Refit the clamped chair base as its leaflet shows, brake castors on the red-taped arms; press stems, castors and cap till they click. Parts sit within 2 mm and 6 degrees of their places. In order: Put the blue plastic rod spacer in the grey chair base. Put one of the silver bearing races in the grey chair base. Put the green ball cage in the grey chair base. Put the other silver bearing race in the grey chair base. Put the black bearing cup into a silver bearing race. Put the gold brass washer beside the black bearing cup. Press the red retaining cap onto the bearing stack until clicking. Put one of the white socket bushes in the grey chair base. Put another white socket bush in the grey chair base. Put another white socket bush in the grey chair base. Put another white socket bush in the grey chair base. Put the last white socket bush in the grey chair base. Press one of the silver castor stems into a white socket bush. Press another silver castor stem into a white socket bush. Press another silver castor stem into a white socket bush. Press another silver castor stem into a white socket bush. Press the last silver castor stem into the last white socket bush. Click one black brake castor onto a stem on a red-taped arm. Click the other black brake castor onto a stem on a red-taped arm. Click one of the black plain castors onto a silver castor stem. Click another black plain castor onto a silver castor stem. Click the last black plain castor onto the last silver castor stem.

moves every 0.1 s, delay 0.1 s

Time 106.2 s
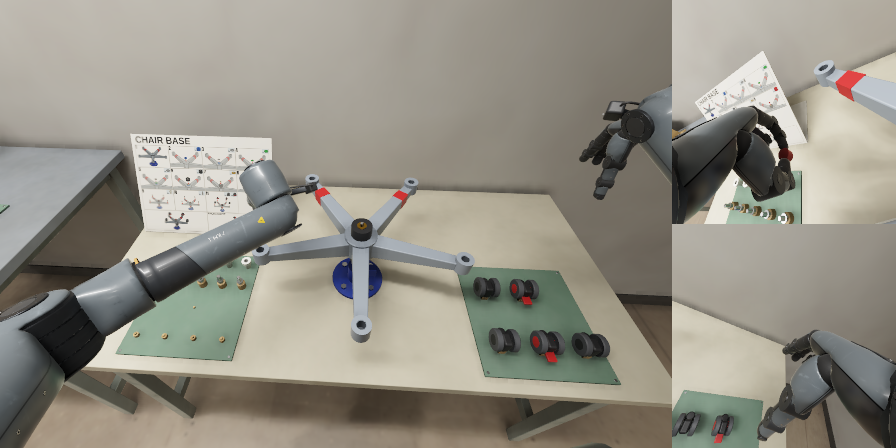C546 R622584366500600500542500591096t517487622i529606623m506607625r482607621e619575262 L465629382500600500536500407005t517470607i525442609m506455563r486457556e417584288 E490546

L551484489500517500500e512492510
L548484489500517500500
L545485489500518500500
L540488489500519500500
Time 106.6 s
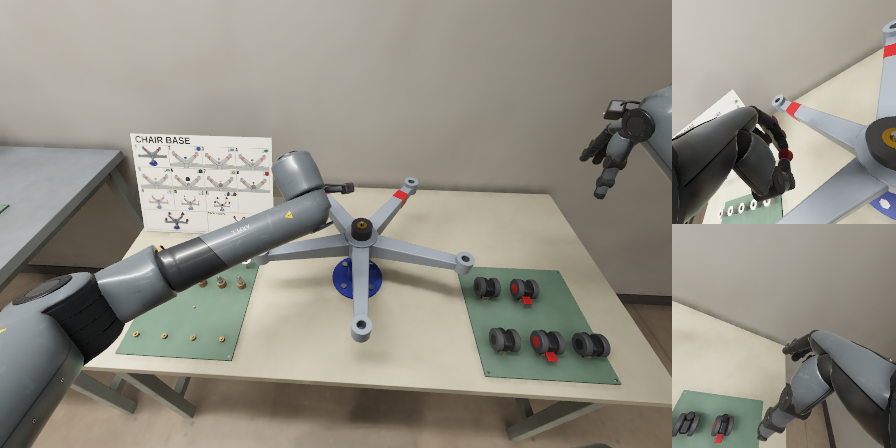C546 R622584366500600500542500591096t517487622i529606623m506607625r482607621e619575262 L487622378500600500510500401005t517470607i525442609m506455563r486457556e423581292 E490546

L535490491500518499500
L534491491500515499500
L533491492500511500500
L531493492500506500500e516493507
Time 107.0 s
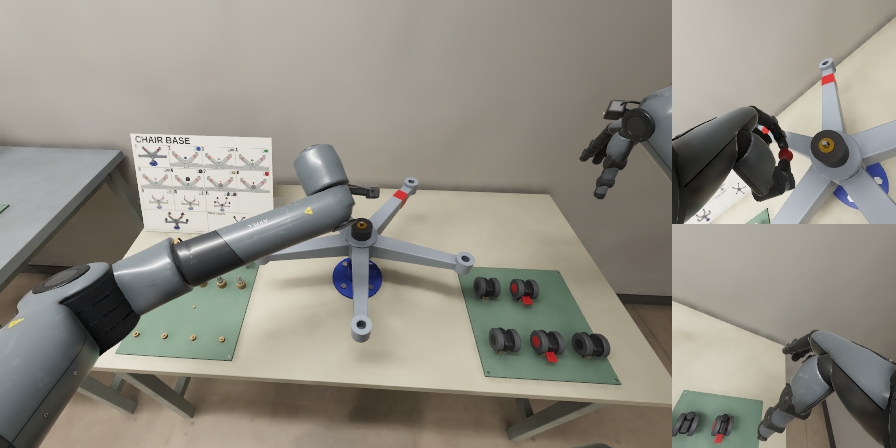C546 R622584366500600500542500591096t517487622i529606623m506607625r482607621e620575262 L503618374500600500485500401005t517470607i525442609m506455563r486457556e428579294 E490546

L526497493500503500500
L516502496
L507507498500501499500
hold
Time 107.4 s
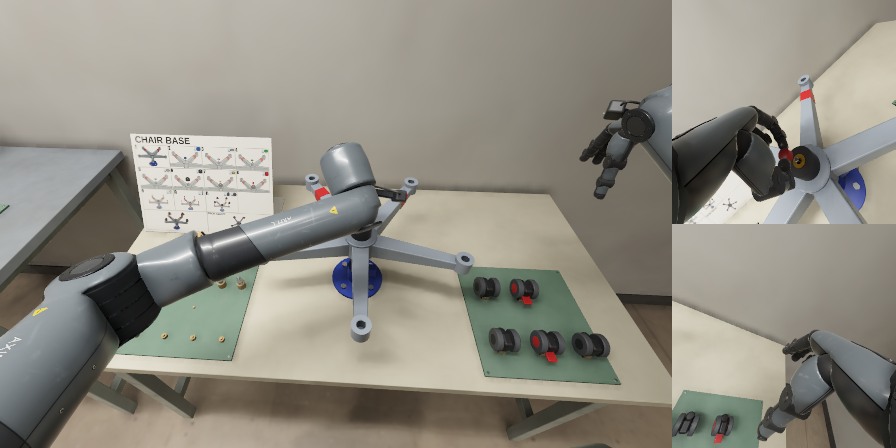C546 R621584366500600500542500591096t517487622i529606623m506607625r482607621e619575262 L512618371500600500481500402005t517470607i525442609m506455563r486457556e432578296 E490546

L499502500
hold
hold
hold
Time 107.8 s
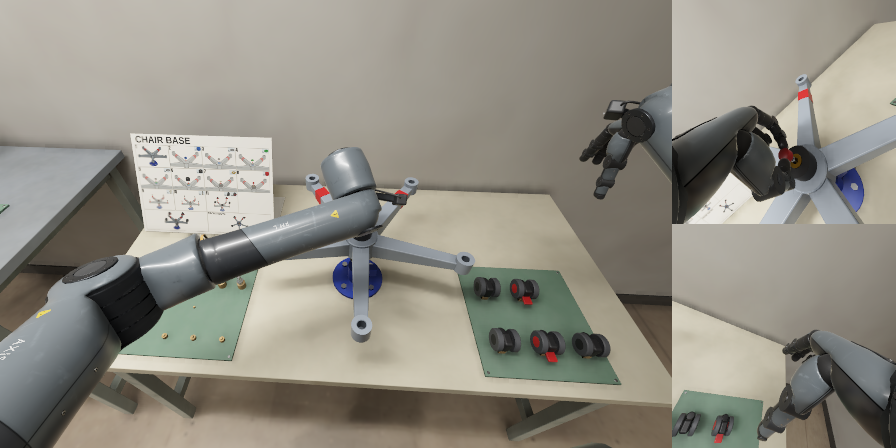C546 R622584366500600500542500591096t517487622i529606623m506607625r482607621e620575262 L512619371500600500480500402005t517470607i525442609m506455563r486457556e432579295 E490546

L499504500
L499508500
L500509500
L500508500
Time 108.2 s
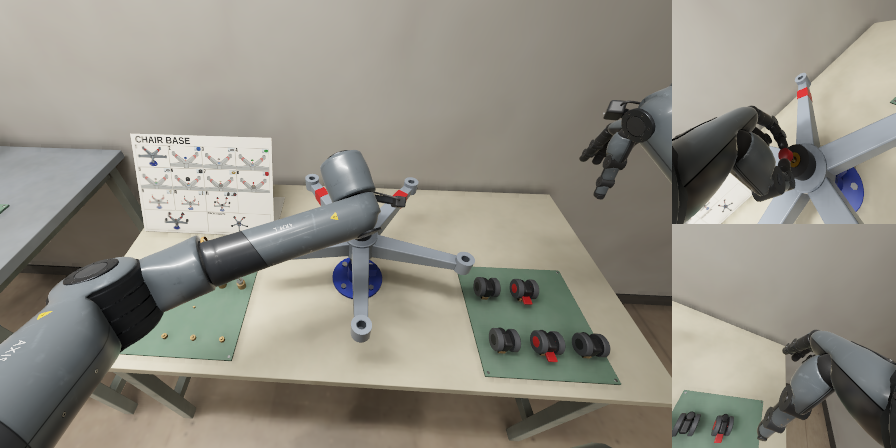C546 R622584366500600500542500591096t517487622i529606623m506607625r482607621e620575262 L512621371500600500480500402005t517470607i525442609m506455563r486457556e433580295 E490546

L500507500
L500507500
hold
hold
